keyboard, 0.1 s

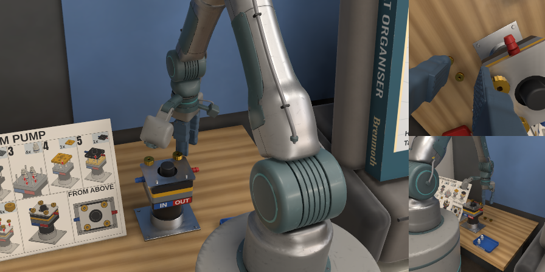R -11 902 1178, 0 100 0, -43 0 -90, 33. Base. Camera 1086, 3 59 81, 100 -5 0

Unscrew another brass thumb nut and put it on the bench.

> a8 s1
